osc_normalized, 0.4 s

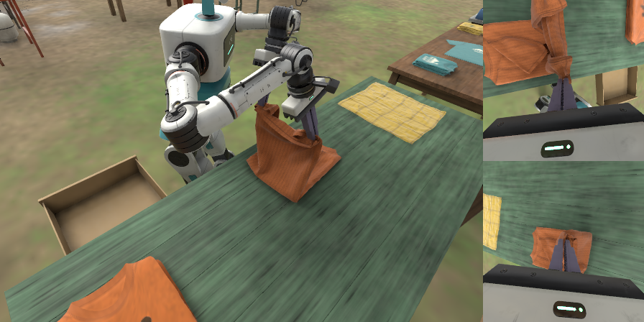R 467 -316 1064, 38 15 -91, -55 -76 -35, 5. L 298 -173 1066, -9 -30 -95, -60 -75 29, 3. Base. Camera 328 -949 1544, -8 70 -71, 99 16 4

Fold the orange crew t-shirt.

[0.044, 0.051, -0.006, -0.022, 0.056, 0.000, 0.89, 0.042, 0.049, -0.008, 0.007, 0.011, -0.014, 1.00, 0.000, 0.000, 0.000]
